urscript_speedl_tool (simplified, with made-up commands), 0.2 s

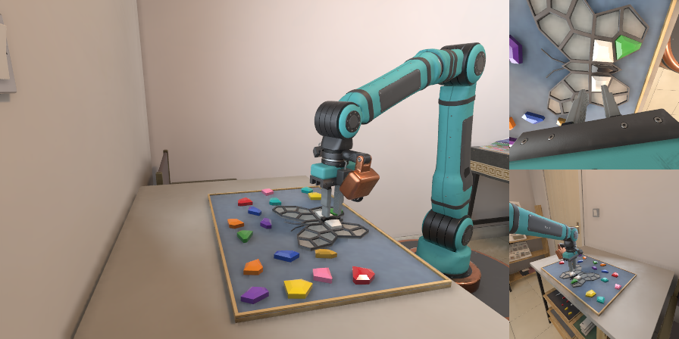R 191 295 710, 0 100 0, 87 0 49, 27. Camera 355, 0 26 97, 100 0 0

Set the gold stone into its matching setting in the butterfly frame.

speedl(in_tool([-0.138, -0.192, 0.003, -0.01, 0.01, -1.62]), a=5)
rq_move(193)
